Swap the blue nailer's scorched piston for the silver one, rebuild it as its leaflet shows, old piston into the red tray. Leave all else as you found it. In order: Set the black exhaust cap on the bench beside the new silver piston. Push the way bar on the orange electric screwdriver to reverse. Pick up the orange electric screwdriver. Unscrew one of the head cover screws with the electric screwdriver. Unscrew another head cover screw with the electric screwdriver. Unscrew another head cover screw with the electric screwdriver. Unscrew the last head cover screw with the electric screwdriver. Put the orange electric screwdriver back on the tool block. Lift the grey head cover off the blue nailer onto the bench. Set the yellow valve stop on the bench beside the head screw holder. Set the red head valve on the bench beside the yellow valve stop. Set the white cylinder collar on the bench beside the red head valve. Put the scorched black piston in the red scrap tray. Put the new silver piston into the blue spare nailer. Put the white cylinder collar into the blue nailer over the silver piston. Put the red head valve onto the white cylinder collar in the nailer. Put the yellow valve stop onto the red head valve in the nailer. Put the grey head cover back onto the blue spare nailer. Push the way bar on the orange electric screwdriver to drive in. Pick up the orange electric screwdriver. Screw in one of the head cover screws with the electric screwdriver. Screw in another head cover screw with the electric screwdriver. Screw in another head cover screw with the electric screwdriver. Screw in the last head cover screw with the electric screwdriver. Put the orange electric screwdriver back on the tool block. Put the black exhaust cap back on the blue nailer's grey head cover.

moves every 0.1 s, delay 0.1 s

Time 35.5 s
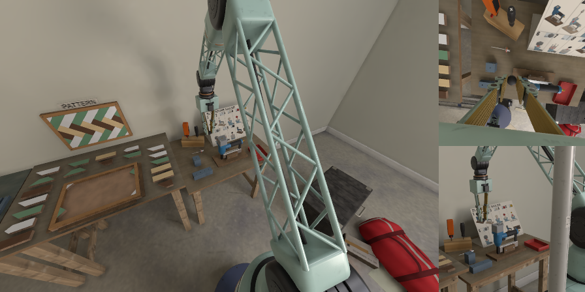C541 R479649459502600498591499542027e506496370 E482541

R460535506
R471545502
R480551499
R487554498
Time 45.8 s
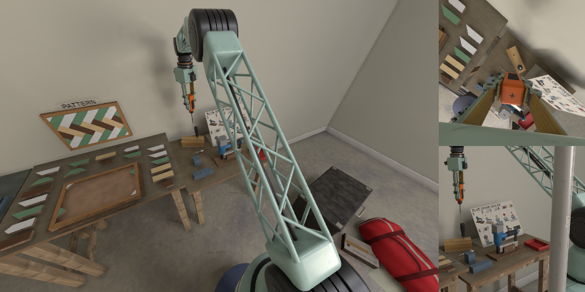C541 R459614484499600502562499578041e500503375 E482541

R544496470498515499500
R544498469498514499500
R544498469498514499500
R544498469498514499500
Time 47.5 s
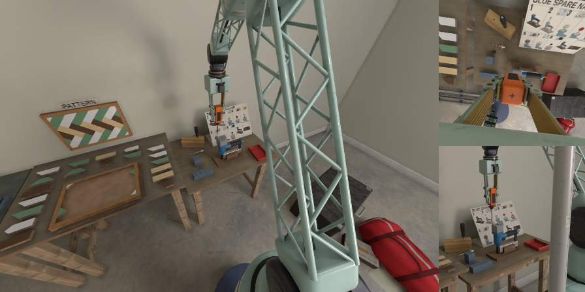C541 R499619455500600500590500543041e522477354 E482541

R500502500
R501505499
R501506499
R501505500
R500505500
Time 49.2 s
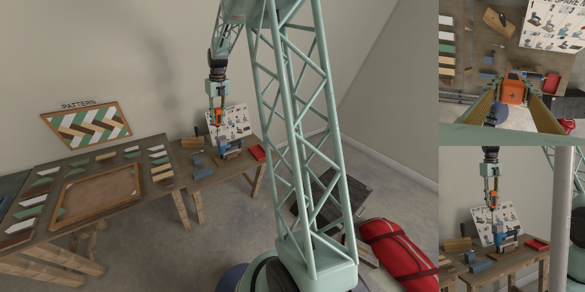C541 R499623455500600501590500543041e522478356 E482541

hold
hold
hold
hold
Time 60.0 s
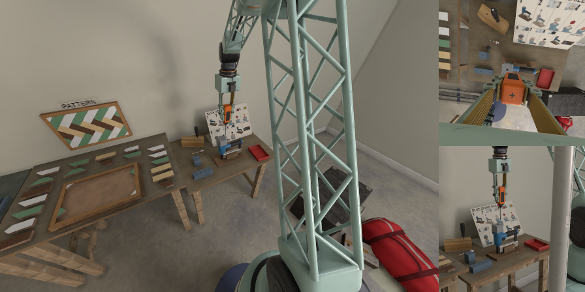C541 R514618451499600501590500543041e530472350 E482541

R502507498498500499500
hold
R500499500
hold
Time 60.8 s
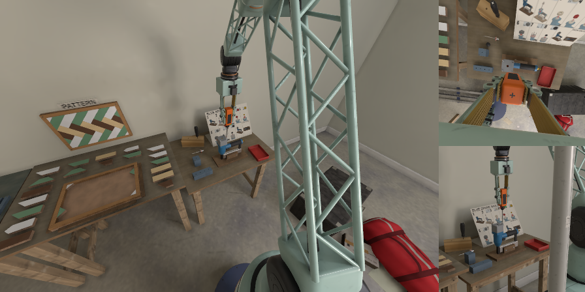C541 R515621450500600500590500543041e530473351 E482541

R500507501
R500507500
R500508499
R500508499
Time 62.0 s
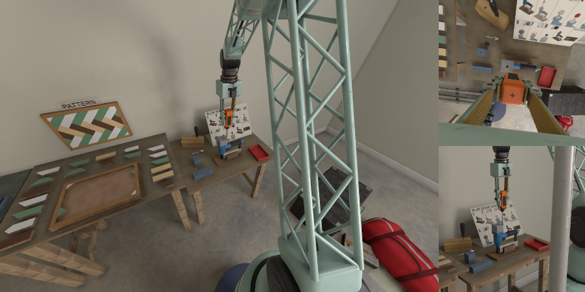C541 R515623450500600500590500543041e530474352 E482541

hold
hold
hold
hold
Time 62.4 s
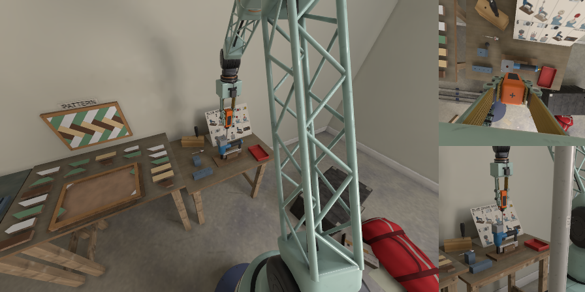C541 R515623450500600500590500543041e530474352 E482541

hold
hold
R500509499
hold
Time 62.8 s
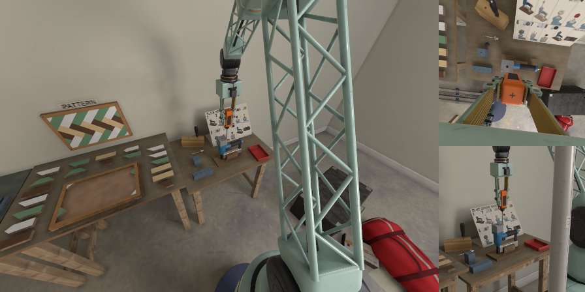C541 R515623450500600500590500543041e530474352 E482541

hold
hold
hold
R500509499
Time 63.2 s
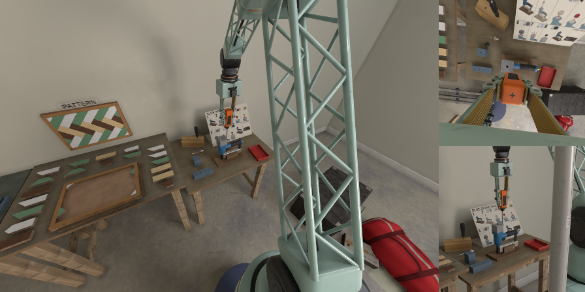C541 R515623450500600500590500543041e530474352 E482541

hold
hold
R499509500
hold
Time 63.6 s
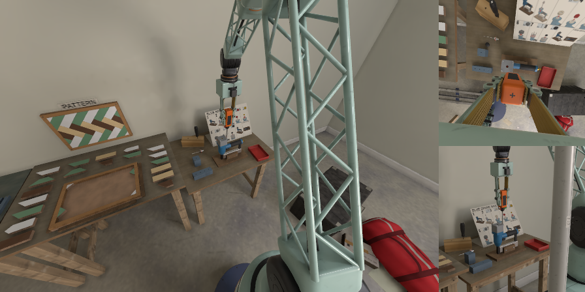C541 R515622450500600500590500543041e530474352 E482541

hold
R500509499
hold
hold
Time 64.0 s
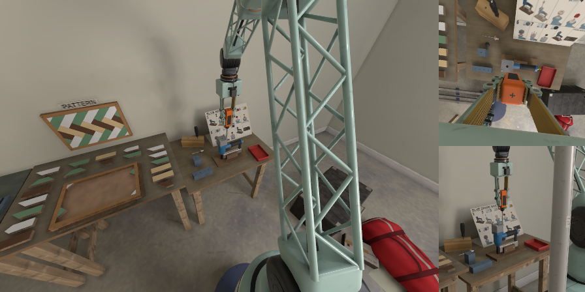C541 R515622450500600500590500543041e530474352 E482541

hold
hold
hold
hold
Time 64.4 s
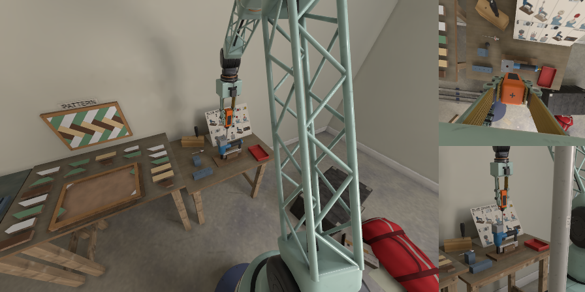C541 R515622450500600500590500543041e530474352 E482541

hold
hold
hold
hold
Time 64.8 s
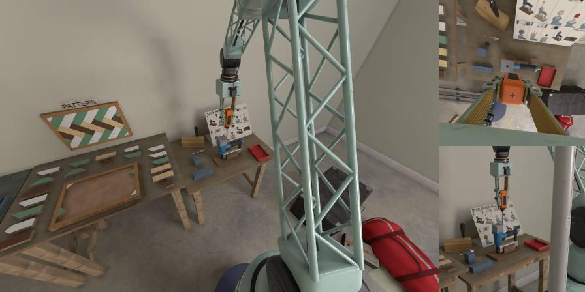C541 R515622450500600500590500543041e530474352 E482541

hold
hold
hold
hold
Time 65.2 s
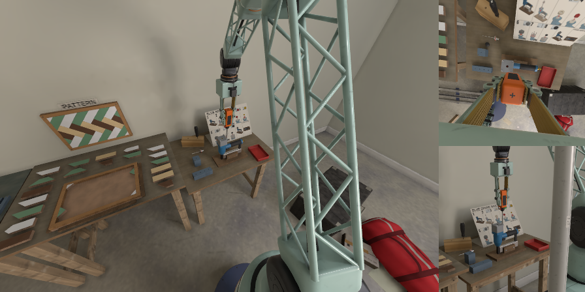C541 R515622450500600500590500543041e530474352 E482541

hold
R500504499
R500500500
R500494500
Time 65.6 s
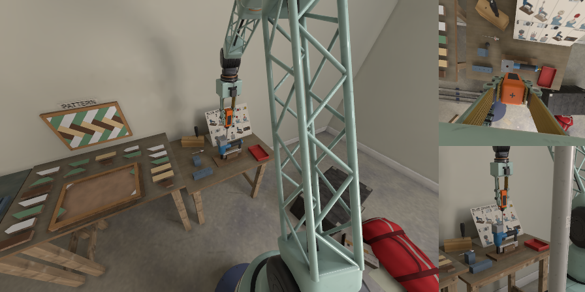C541 R515622450500600500590500543041e530474351 E482541

R500488500
R500485499
R499488499
R493493497
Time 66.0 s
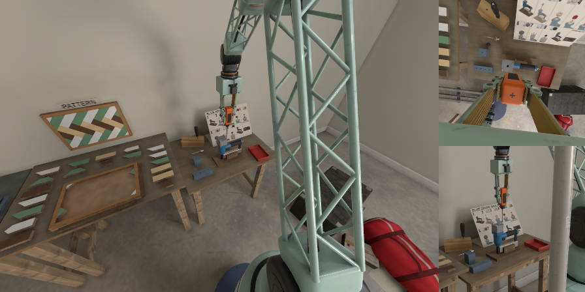C541 R514618449500600500590500543041e530472349 E482541

R487497494
R479499490
R475501488
R481505491
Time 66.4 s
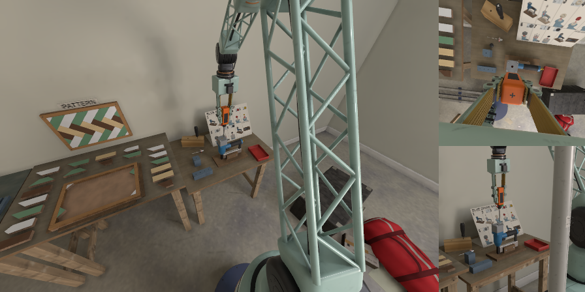C541 R507617446500600500590500543041e526471347 E482541

R490509495
R497507498
hold
hold
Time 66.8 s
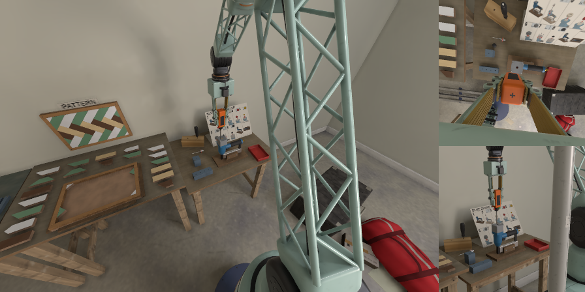C541 R504620444500600500590500543041e525472348 E482541

hold
R501503501
R501506501
R500507501
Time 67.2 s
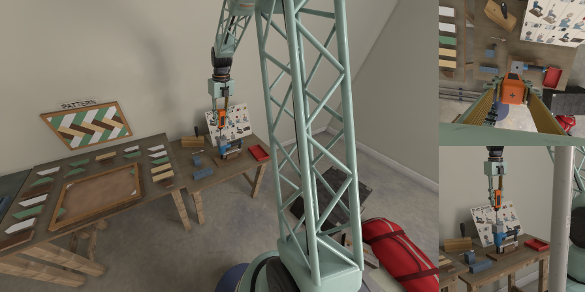C541 R504622445500600500590500543041e525472348 E482541

R500506500
R500507500
R500508499
R500508499
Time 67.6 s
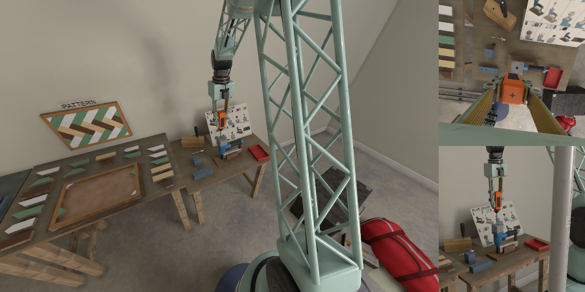C541 R504623445500600500590500543041e525473349 E482541

hold
hold
hold
hold
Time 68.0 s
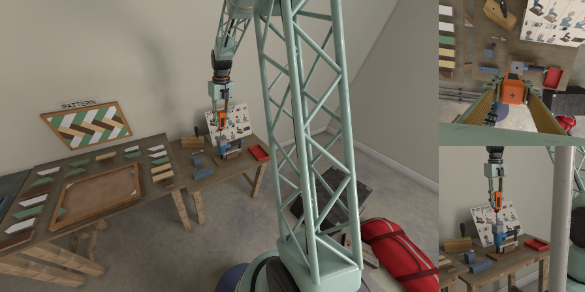C541 R504623445500600500590500543041e525473349 E482541

hold
hold
hold
hold
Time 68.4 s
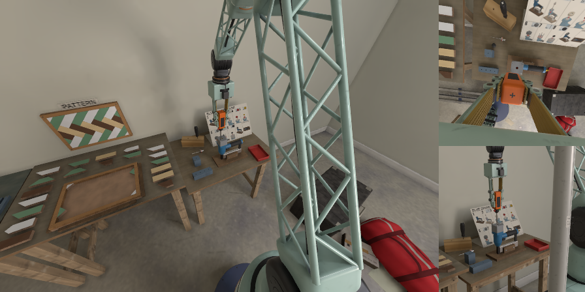C541 R504623445500600500590500543041e525473349 E482541

hold
hold
hold
hold
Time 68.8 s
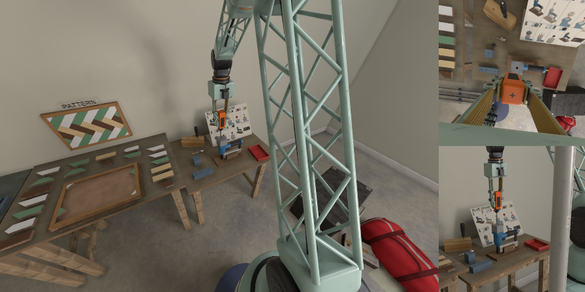C541 R504623445500600500590500543041e525473349 E482541

hold
hold
hold
R500510500
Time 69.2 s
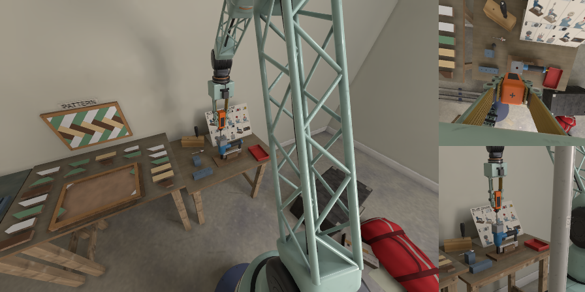C541 R504623445500600500590500543041e525473349 E482541

R500510500
hold
R500510499
hold
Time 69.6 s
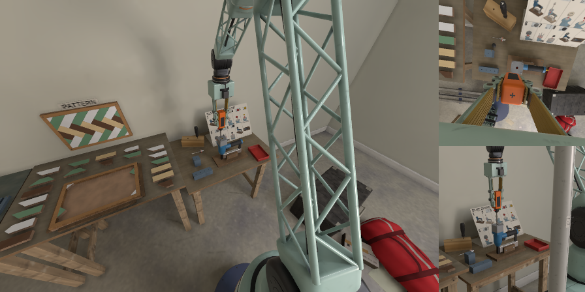C541 R504622445500600500590500543041e525473349 E482541

R500510500
R500510500
hold
hold
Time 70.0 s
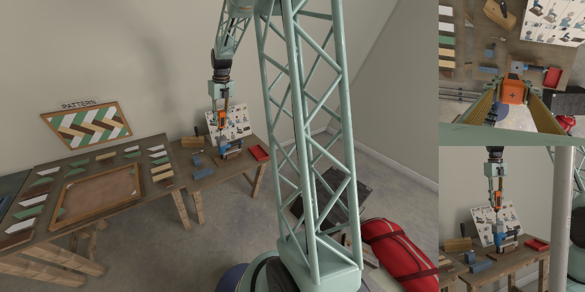C541 R504622445500600500590500543041e525473349 E482541

hold
R500510500
hold
hold
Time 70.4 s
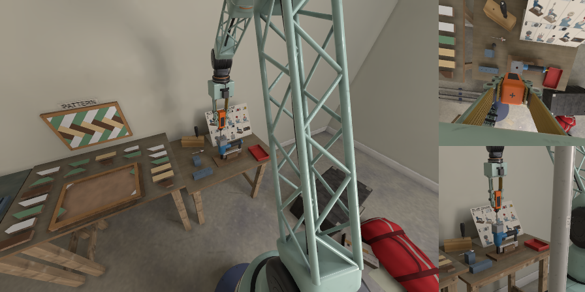C541 R504622445500600500590500543041e525473349 E482541

R500509500
hold
hold
hold
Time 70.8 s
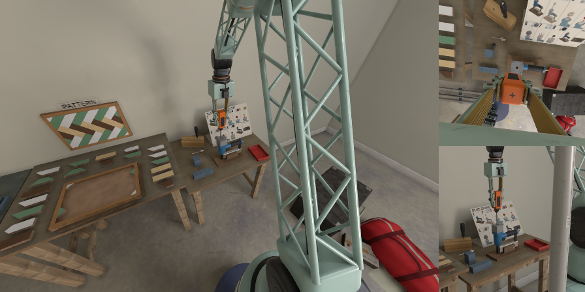C541 R504622445500600500590500543041e525473349 E482541

hold
hold
hold
hold
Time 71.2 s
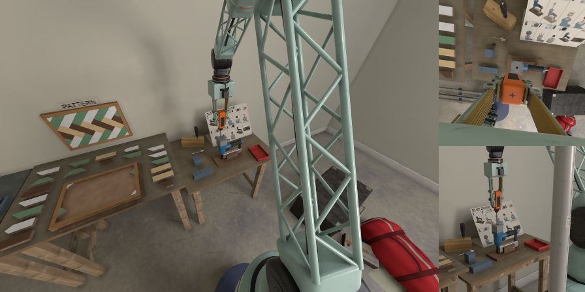C541 R504622445500600500590500543041e525473349 E482541

hold
hold
hold
hold
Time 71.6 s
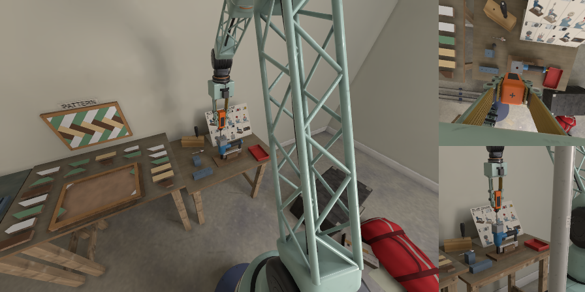C541 R504622445500600500590500543041e525473349 E482541

hold
hold
hold
hold
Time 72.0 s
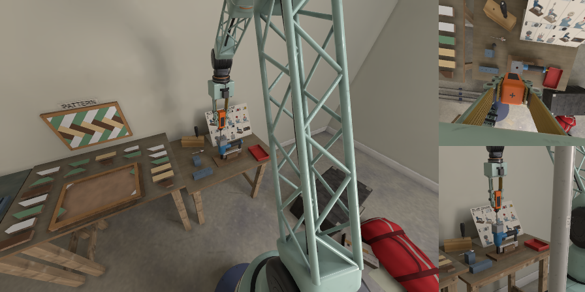C541 R504622445500600500590500543041e525473349 E482541

hold
R500503500
R499496499
R499485500
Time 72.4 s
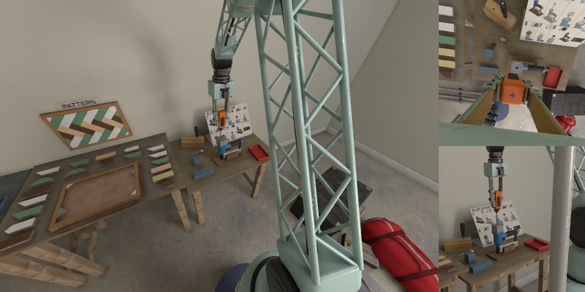C541 R504622445500600500590500543041e525472348 E482541

R497476502500499500500
R486478511500494500500
R474489521500488500500
R464497529500484499500
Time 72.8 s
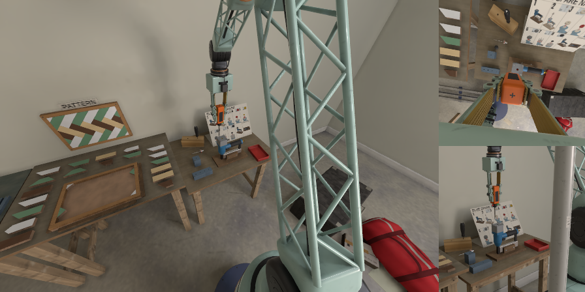C541 R499614449500600500586500551041e523473349 E482541

R460499532500482500500
R459500533501481501500
R459501533502481502500
R460500532502482502500
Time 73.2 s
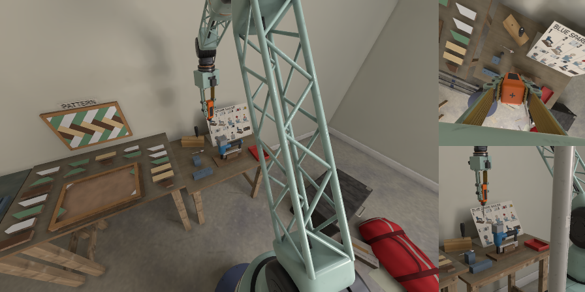C541 R480614465501600498566501575041e513484360 E482541

R459500532502482502500
R459501533502482501500
R459501532502481501500
R460500532502481502500
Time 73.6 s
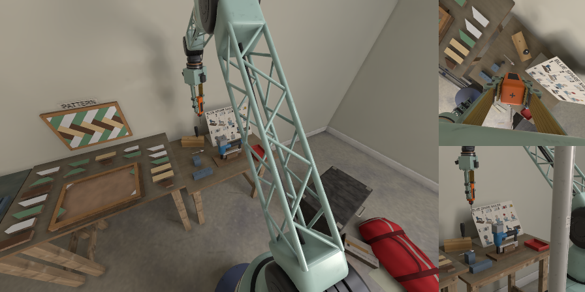C541 R465614477501600498546501589041e503499371 E482541

R460501533502482502500
R461503532502482502500
R464507530502482501500
R468512526502482501500
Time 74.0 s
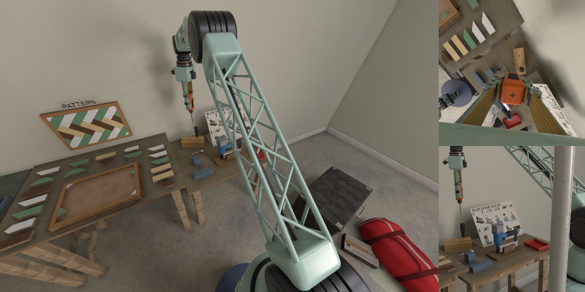C541 R449615491500600499521501598041e493519383 E482541

R471517523501482502500
R475526521501486502500
R478535520501492501500
R483544515501497501500
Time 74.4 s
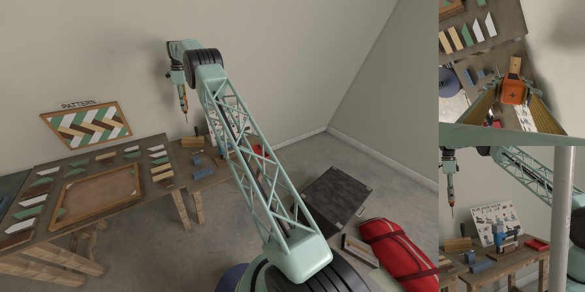C541 R437625500499600499500501600041e485542393 E482541

R488549510
R495548505
R498545503502500501500
R500535500
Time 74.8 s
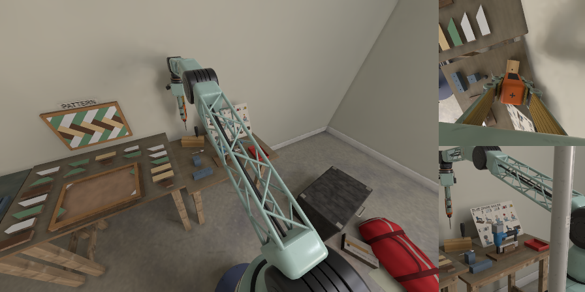C541 R434649503499600499499501600041e483553396 E482541

R500521500
R501507500
R501501500
hold
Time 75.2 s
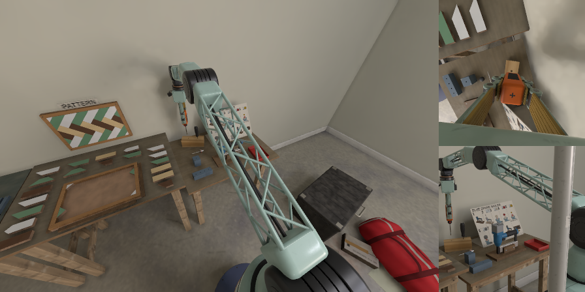C541 R434652503499600500499500600041e483552396 E482541

hold
hold
R500507499
R500514499
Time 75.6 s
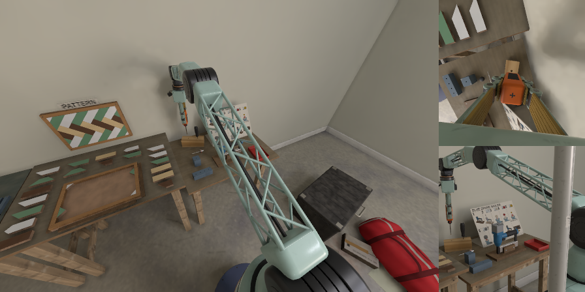C541 R434653503499600500499500600041e483552396 E482541

R501519500
R501517500
R500514500501500500500
R500512500
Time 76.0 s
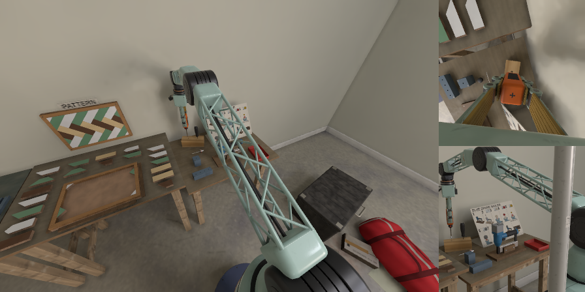C541 R435662503499600500499500600041e482554396 E482541

R500511500
R500514500
R500519500
R500524500
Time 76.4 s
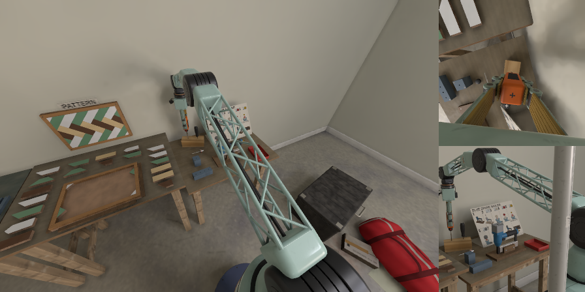C541 R435668503499600500499500600041e482557397 E482541

R500524500
R500520500
R500513499
R500509500
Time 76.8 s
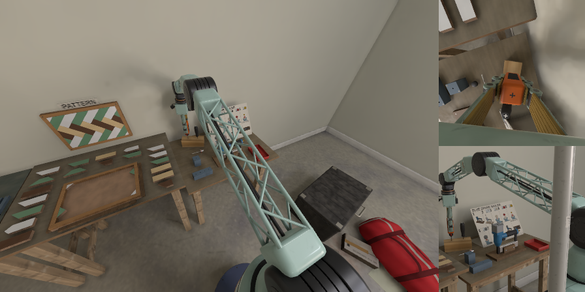C541 R435678502499600500499500600041e482561398 E482541

R500504500
hold
hold
R500500500500500500527
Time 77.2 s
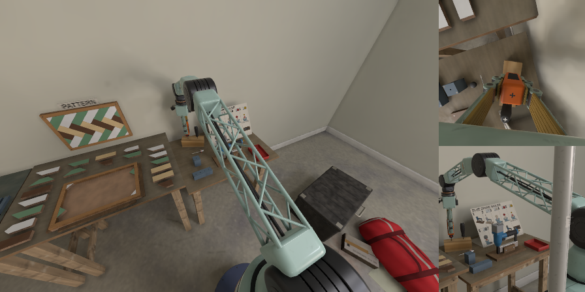C541 R435678503499600501499499600041e481562398 E482541

hold
hold
hold
hold
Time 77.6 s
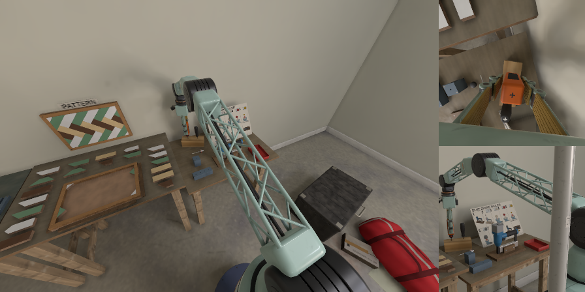C541 R435678503499600500499500600068e481562398 E482541

hold
R501499499
R500492500
R500482500
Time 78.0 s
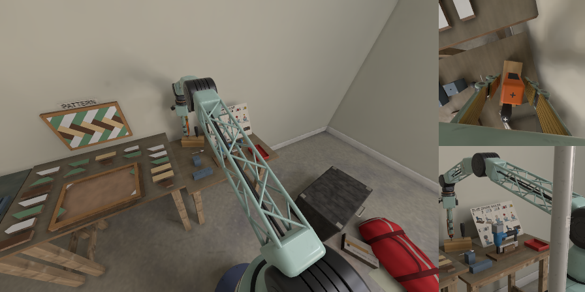C541 R435677503499600501499499600069e482561398 E482541

R500470500
R500461500
R500455500
R501456499499500500504
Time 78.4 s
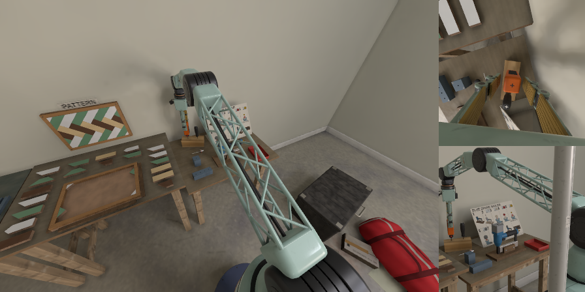C541 R435662503499600501499499600069e482553396 E482541

R505458497499501500500
R511463493499504499500
R521476485499509499500
R531490479499515500500
